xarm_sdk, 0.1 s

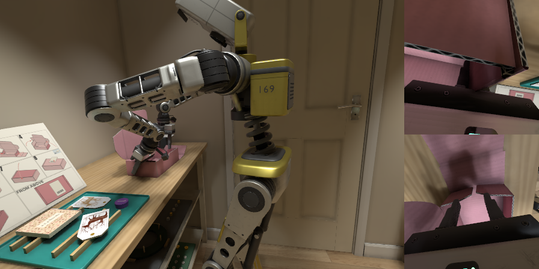R 499 -77 877, 7 2 -100, -97 -24 -8, 50. L 474 149 825, 55 13 -83, -24 97 0, 11. Base. Camera -210 703 1141, 50 -84 -20, -86 -50 -6
right.set_servo_cartesian([498.9, -76.7, 876.9, -175.6, 0.1, -76.1])
right.set_gripper_position(387)
left.set_servo_cartesian([474.2, 149.3, 824.9, -180.0, 34.2, -166.2])
left.set_gripper_position(83)
base.move(0.0, 0.0, 0.0)

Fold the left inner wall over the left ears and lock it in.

right.set_servo_cartesian([499.1, -79.5, 863.9, -175.8, 0.0, -75.9])
right.set_gripper_position(392)
left.set_servo_cartesian([477.2, 147.4, 803.1, -180.0, 34.6, -166.5])
left.set_gripper_position(60)
base.move(0.0, -0.2, 0.0)
